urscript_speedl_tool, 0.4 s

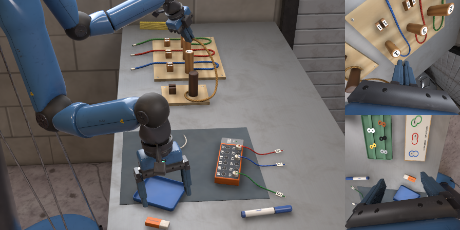R -21 773 875, 12 99 -7, -96 10 -26, 94. L 58 756 1739, 39 87 31, 55 -48 68, 6. Base. Camera 1769, 0 54 84, 100 1 0

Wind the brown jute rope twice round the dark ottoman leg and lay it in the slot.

speedl(in_tool([0.000, 0.000, 0.000, 0.00, 0.00, 0.00]), a=5) # right
rq_move(0) # right
speedl(in_tool([0.046, -0.035, -0.022, 0.05, 0.03, -0.30]), a=5) # left
rq_move(255) # left
set_base([0.000, 0.000, 0.000])
